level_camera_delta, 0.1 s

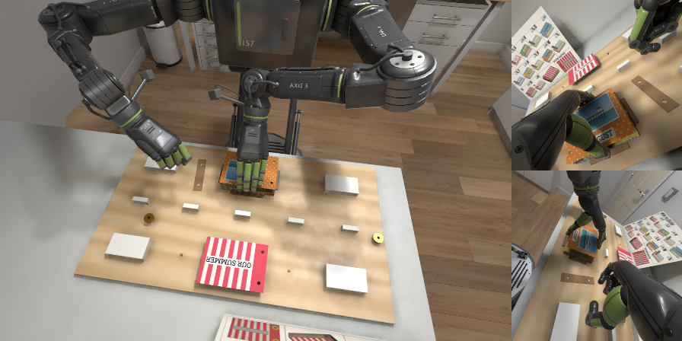R -205 547 383, 0 100 1, 88 0 -47, 21, tips 17 22 107, 17 72 108, 6 43 74, -10 41 66, -22 40 59. L -19 586 390, -4 100 2, 9 -1 100, 96, tips 10 2 125, 22 -116 120, 5 -113 125, -14 -116 119, -28 -112 96. Base. Camera 636, 1 84 54, 100 -2 0

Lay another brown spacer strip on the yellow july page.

R500500500500500500499t500500500i500500500m500500500r500500500l500500500 L499503500501500500490t500491501i499504502m500503501r500502500l500500499 B500500500
